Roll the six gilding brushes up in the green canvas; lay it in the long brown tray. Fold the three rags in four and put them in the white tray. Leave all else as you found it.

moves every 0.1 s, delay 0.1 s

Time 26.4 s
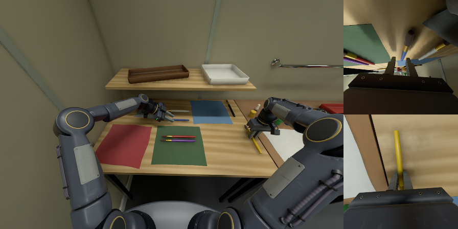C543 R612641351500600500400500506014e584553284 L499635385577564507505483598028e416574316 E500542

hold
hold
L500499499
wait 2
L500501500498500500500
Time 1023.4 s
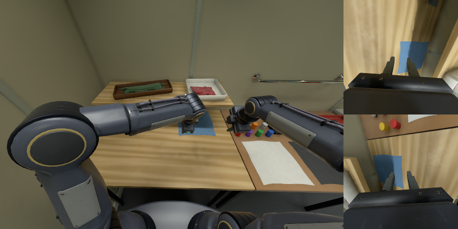C542 R573618352500590544500544410033e580546251 L517618352499590544499456590034e455546283 E500542

R499519499e500521500 L499519499e500520500
R499519499e500521500 L500519499e499521500
R499519499e500521500 L500519499e499521500
R500520499e500521501 L499520499e500521500
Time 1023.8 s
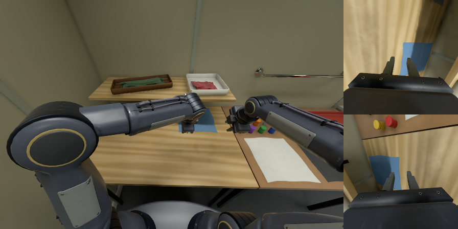C542 R571614345500590544500544410033e578541244 L516614345500590544500456590034e453541276 E500542

R499520499e500521500 L499520499e500521500
R499517499e500521500 L499517499e499520499
R499512499e500519499 L499513499e499519499
R499507499e500513499 L499508499e499512499
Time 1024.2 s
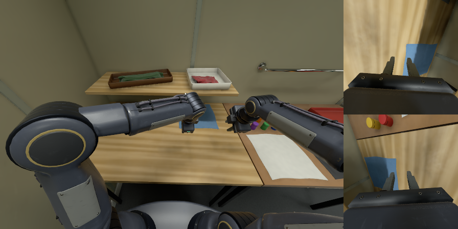C542 R572611346500590544499544410033e578540245 L517611347500590544501456590034e453540279 E500542

R500503499e500505500 L500503499e500505500
hold
hold
hold
R499507509 L499507510
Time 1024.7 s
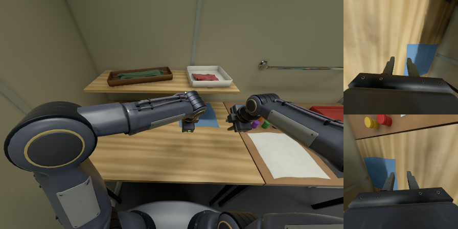C542 R572609349500590544500544410033e579538247 L516609349500590544500456590034e454538281 E500542

R500514521 L498514522
R501522534 L497522535501500500500
R502527541 L497526542
R502529541501500500500 L497528543501501499500
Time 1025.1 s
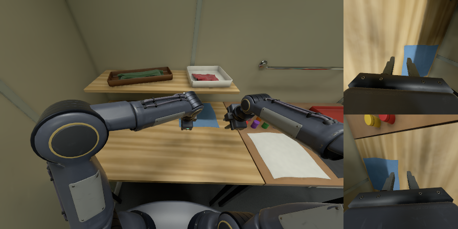C542 R572616360500590544500544410033e579539263 L516616361499590544500456590034e458542289 E500542

R502527536 L498526538
R500523526502500499500 L499523528502500500500
R500521520 L499522520
R500517513 L499517513
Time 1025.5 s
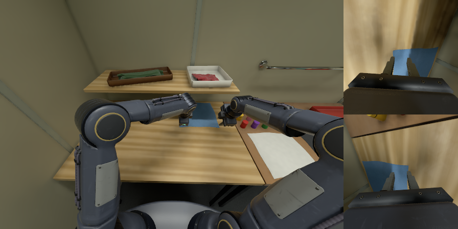C542 R573628374500589545500545411033e578543278 L516627375500589545500455589034e463548298 E500542

R500514508 L499514509
R499511503 L499512504
R499507500 L500509500
R499506499 L499506498
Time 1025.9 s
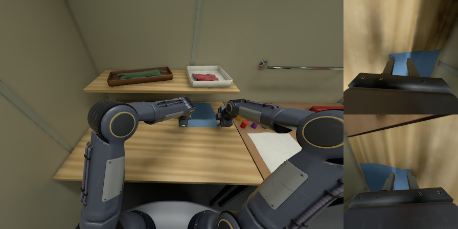C542 R573633377500589545500545411033e578544282 L515634379500589546500454589034e465551301 E500542

R499504499 L500504499
R500502499
R500503499 L499503499
hold
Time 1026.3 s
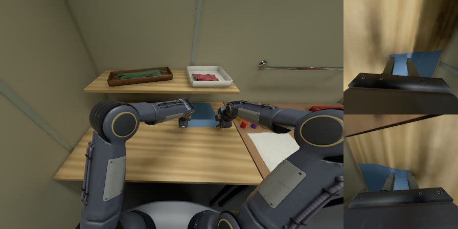C542 R573635378500589546500546411033e578544283 L516635379500589546500454589033e465551301 E500542

hold
R499503495498501500500 L499503495498500500500
R499503491497501500500 L499503491497500500500
R500503484495500500500 L499503485495500500500
R500503479492499500500 L500503479492500500500
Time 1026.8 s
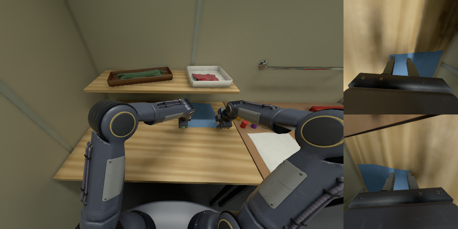C542 R573635375500591542500542409033e578544281 L516635376500591543500457591033e464550301 E500542

R499504476488500500500 L499504476489500500500
R499504476485500500500 L499505476486500500500
R499505476484500500500 L499505476484500500500
R499505476484500500500 L500506476483500500500
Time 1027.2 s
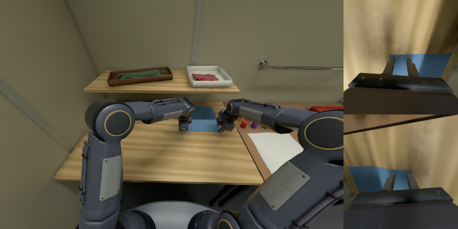C542 R573636366500597524500524403033e578544281 L516636367500597525500475597033e461551302 E500542

R499505476485500500500 L499505476484500500500
R499505477486500500500 L499505477486500500500
R499504481489500500500 L499504481489500500500
R499503485492500500500 L499504485492501500500
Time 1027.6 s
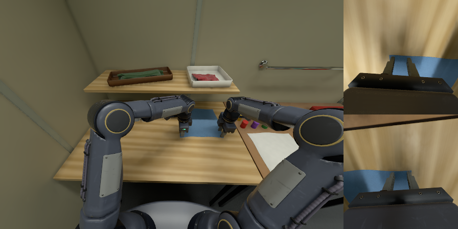C542 R573637357500600506499506400033e578544283 L516637358501600506500494600033e460553305 E500542

R500503488495500500500 L499503489495501500500
R500502492497500500500 L499503492496500500500
R500502495498500500500 L499502495
hold
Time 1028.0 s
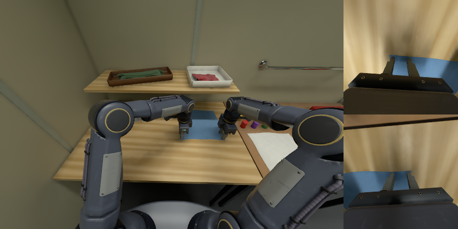C542 R573637354500600500499500400033e578545284 L515637356501600500501500600033e460553306 E500542

hold
R499499498 L500500498
R499498497 L499498497
R499497496 L499498495
R499498494 L498498492
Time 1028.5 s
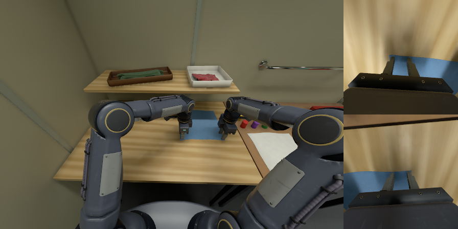C542 R573637354500600500499500400033e578544283 L515637355500600500501500600034e460553305 E500542

R499501495 L498501493
R500503497 L499503495
R500502499
hold
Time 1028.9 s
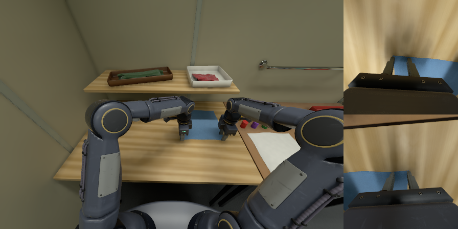C542 R573637352500600500499500400033e578544282 L515637353501600500501500600034e459552304 E500542

hold
R500502499500500500497 L499502499500500500497
hold
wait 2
R500502499500500500497 L499502499500500501497
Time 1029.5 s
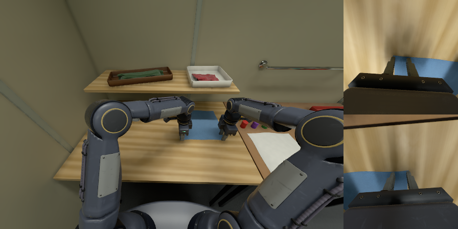C542 R573637352500600500499500400031e578544282 L515638353501600500501500600031e459552304 E500542

hold
R500502499500500500497 L499502499500500500497
hold
R499502499500500499497 L499502500500500500497
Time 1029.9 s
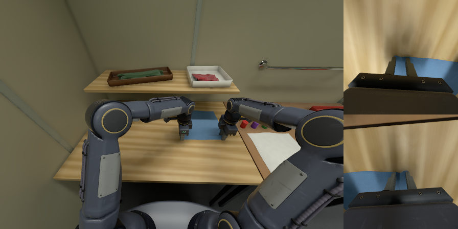C542 R573637352500600500499500400026e578544282 L515637353500600500500500600026e459552304 E500542

hold
R500502500500500500497 L499502499500500500497
hold
R500502499500500500497 L499502499500500500497
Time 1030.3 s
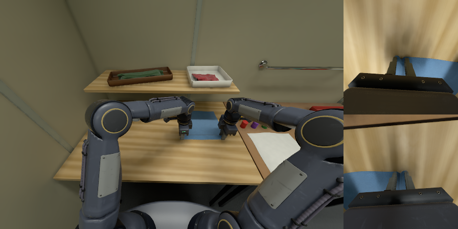C542 R573637353500600500499500400020e578544282 L515637353501600500500500600020e459552304 E500542

hold
R499502499500500500497 L499502500500500500497
hold
R500502499500500500497 L499502500500500500497
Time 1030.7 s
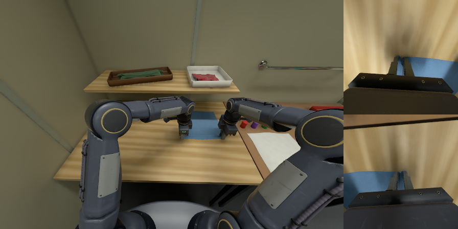C542 R573637353500600500499500400015e578544282 L515637353501600500500500600015e459552304 E500542

hold
R500502499500500500497 L499502499500500500497
hold
R499502499499500500497 L499502499500500501497
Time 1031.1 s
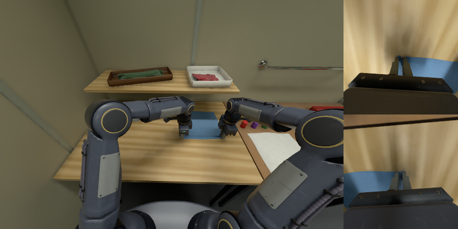C542 R573637352500600500500500400009e578544282 L515637353501600501500499600010e459552304 E500542

hold
R500502499500500500497 L499502500500500500497
hold
hold
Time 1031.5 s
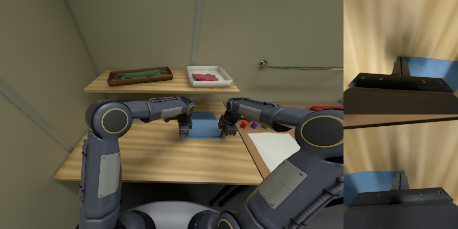C542 R573637353500600500499500400002e578544282 L515637353501600501500499600002e459552304 E500542

hold
hold
R500502499500500499507 L499502499500500500507
hold
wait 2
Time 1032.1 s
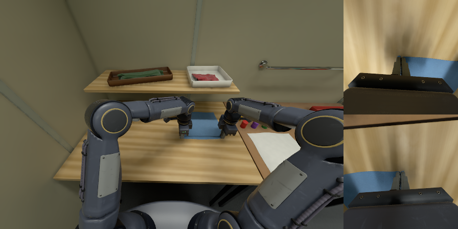C542 R573637353500600500500500400002e578544282 L515637353501600501500499600002e459552304 E500542

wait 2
R499498498 L499498498
R499494498499499500500 L499493497
R498486496 L498484494500499500500
R497478495500498500500 L498476491500498500500
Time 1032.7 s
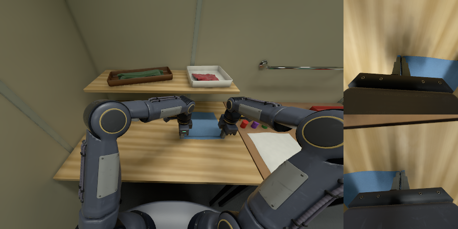C542 R573635352500600499500499400002e578543281 L515635352500600500500500600002e458551303 E500542

R495471493501496500500 L496468485500496500500
R494468491500495500500 L494465480500494500500
R491463489500493500500 L491461474500492500500
R488459488500492500500 L488459470499492501500
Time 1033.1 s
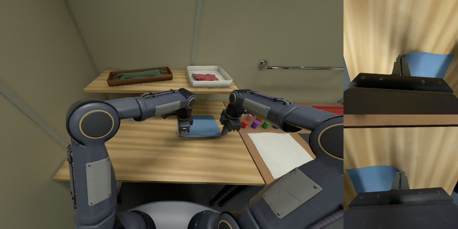C542 R571622349500600500508500400002e578541273 L513620344501600501491499600002e453545294 E500542

R486458487500492500500 L487460468499492501500
R486461487500492500500 L488463469500492500500
R485462486500493500500 L488463469500493500500
R485463486500493500500 L488463471499493500500
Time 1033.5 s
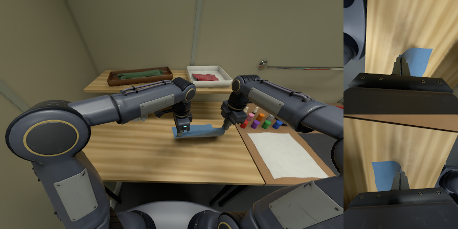C542 R565605343500600501519501402002e577539266 L508604331500600501480499598002e446539282 E500542

R485464485499493500500 L488464471499493500500
R485465485499493500500 L488466471500493500500
R485468485500493500500 L489470471500493501500
R486472484500493500500 L489473472500493501500
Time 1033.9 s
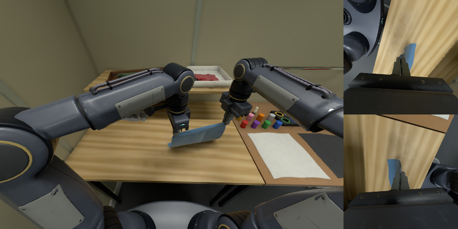C542 R558590337500600500529500404002e577538261 L503589319500600501470500595002e440536273 E500542

R487476484500494500500 L490477473499494500500
R487479484500494500500 L491480474499495500500
R488482484500495500500 L491484476500496500500
R489486485500496500500 L493487478500496500500
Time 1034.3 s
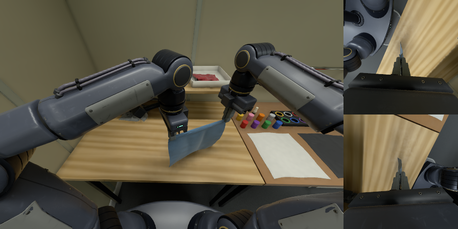C542 R553581331500600500538500407002e578538258 L499581308500600500463500593002e435536266 E500542

R491489487500497500500 L494490482500496500500
R493492490500497500500 L495493486
R495495493500498500500 L497496490500498500500
R497497495 L498497493
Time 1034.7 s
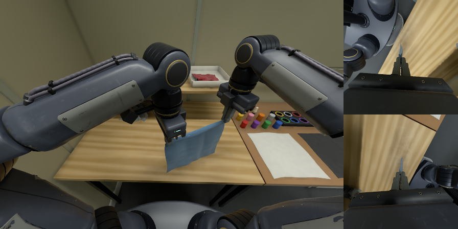C542 R550577327500600500541500409002e578538256 L497577302500600500459500591002e432536263 E500542

R499499497
R499499498500499500500
L500500499
hold
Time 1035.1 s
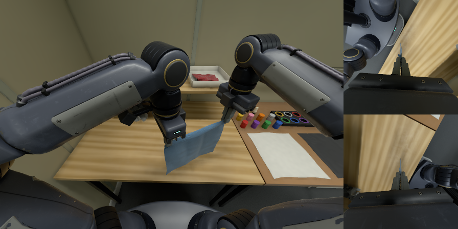C542 R550577326500600500542500409002e578538256 L497577302500600500458500591002e431536263 E500542

hold
hold
hold
hold
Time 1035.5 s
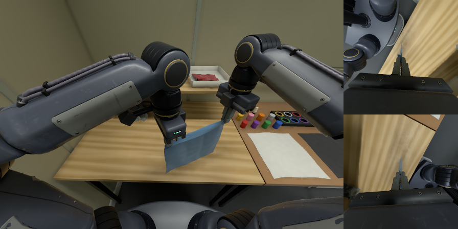C542 R550577326500600500542500409002e578538256 L497577302500600500458500591002e431536263 E500542

hold
hold
R499504502 L498503502
R497508505 L496508505
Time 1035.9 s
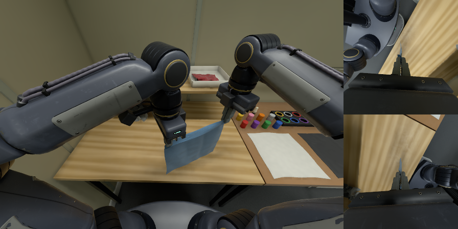C542 R550578326500600500542500409002e578538256 L497578302500600500458500591002e431536263 E500542

R494514510 L494514510
R492519514 L493519515
R491523519502500500500 L491523519502500501500
R490523522504500501500 L489524522504500502500
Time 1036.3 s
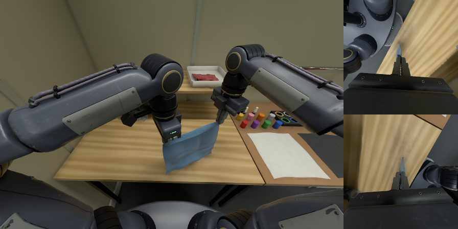C542 R547586333500600501542501409002e577538261 L494586309500600501458499591002e431536263 E500542

R488523523504500502500 L488524523504500502500
R487524524505500503500 L488524525504500502500
R488525524506500503500 L488524525506500502500
R489525524507500503500 L488524524507500503500
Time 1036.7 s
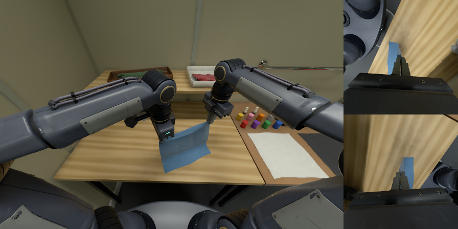C542 R542596343496600507542508410002e575539267 L489596319497600507459492591002e431536265 E500542

R488525525508500503500 L488525524508500504500
R488524525508500504500 L489525524508500503500
R488524524508500504500 L488525524508500503500
R488524523508500504500 L488524523508500503500
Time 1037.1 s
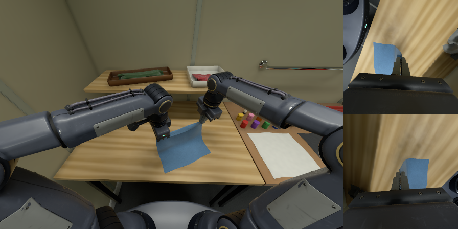C542 R537607354491598518541520411002e574540273 L484607330492598518459480589002e432536267 E500542

R489522521507500503500 L489522521507500503500
R490521520506500503500 L490521521507500503500
R491519518506500502500 L491519519506500503500
R492517516506500502500 L492517516505500502500
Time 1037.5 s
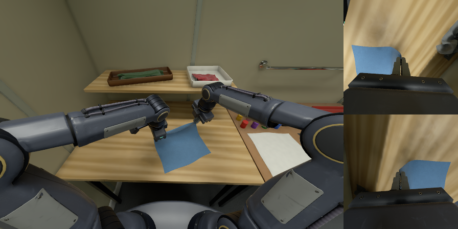C542 R532617363487595527540530413002e573541279 L480617339487595528460470587002e434537271 E500542

R493514514504500502500 L493514513504500501500
R495511510503500502500 L495511510503500501500
R497507507503500501500 L496507507503500501500
R498504504 L498504504
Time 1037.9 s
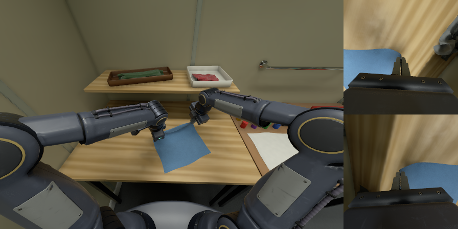C542 R530622368485594531540535415002e572542283 L478622344486594532461465585002e435537273 E500542

L499501501
hold
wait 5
L501499500
hold
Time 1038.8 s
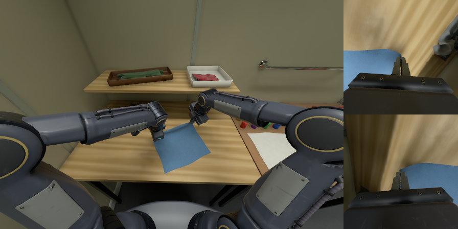C542 R530623369485593532540536415002e572542284 L477623345486593533461464585002e436537274 E500542

L500500499
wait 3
L500499499
R501498497 L501498497
R503496493500501500500 L503495493
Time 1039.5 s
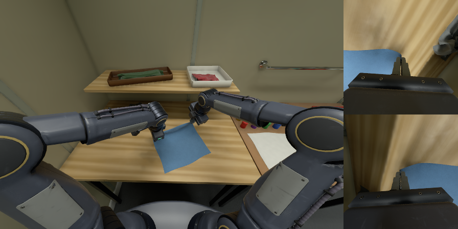C542 R530623369485593532540536415002e572542283 L478623345486593533461464585002e436537274 E500542

R505493487 L505492488500501500500
R508490482499501500500 L508490482499502500500
R510491477498502500500 L510492478498502500500
R511494475498502499500 L511495475498501499500
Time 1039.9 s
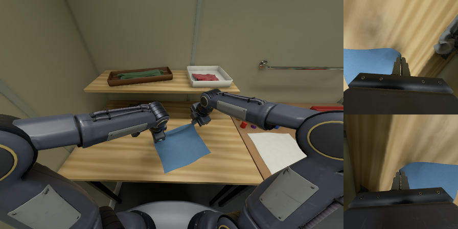C542 R532620364486594532539535415002e573541278 L480620340486594533462465586002e435537271 E500542

R512498473498501499500 L511499474498500499500
R512500473498500499500 L511500473497500499500
R511502473497500499500 L511503473496500499500
R511505473496500498500 L511507474496500498500
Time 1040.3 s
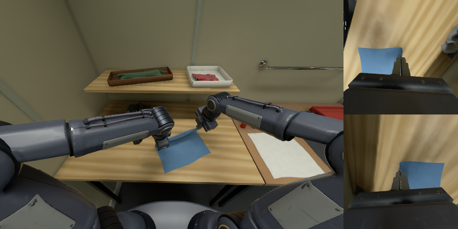C542 R538619352487595529537532413002e577539266 L485619328488595529462469587002e433536267 E500542

R511509474495500497500 L510511475495500498500
R510512476495500498500 L509512477495500498500
R509514478494500498500 L508514479494500497500
R508514480493500497500 L508514481493500496500
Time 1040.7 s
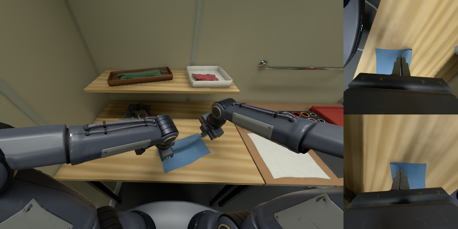C542 R542624342490597522538525411002e578538261 L489624318490597522462476589002e434536267 E500542

R506513483492500496500 L507513484492500496500
R506513485492500496500 L506513486492500497500
R505511488492500496500 L504511489492500497500
R504509489492500496500 L503509490493500497500
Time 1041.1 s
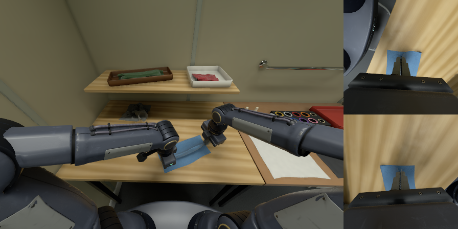C542 R545629335495599511539512409002e577539264 L492630312495599511461488591002e435536270 E500542

R503508491493500497500 L503507492493500496500
R502507494494500498500 L502507494494500497500
R501507496495500498500 L501507497496500498500
R500507499 L500507499498500499500
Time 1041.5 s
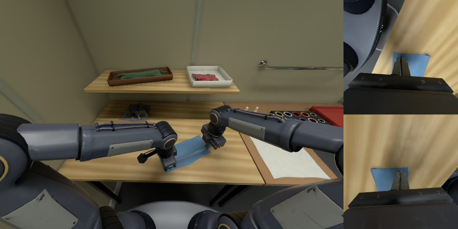C542 R546633332499600501540501408002e577539269 L493633309500600501460499592002e436537272 E500542

R499506500 L499506500
R499506501 L499506501
R499505502 L498505502
R499504503 L498504502
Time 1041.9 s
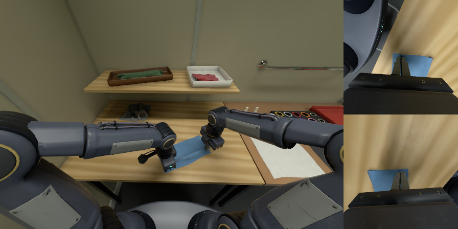C542 R546636332500600500540500408002e576540271 L493636310500600500460500592002e437537274 E500542

R498503503 L498503502
R498502502 L499502501
L499501501
hold
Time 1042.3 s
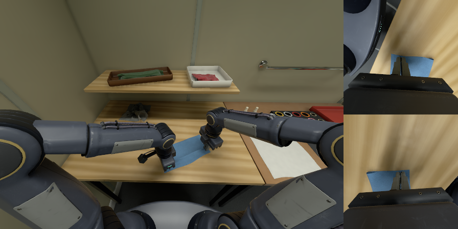C542 R546637333500600500540500408002e576540273 L493637311501600500460500592002e437537274 E500542

hold
hold
R500501499500500500530 L500501499500500500530
hold
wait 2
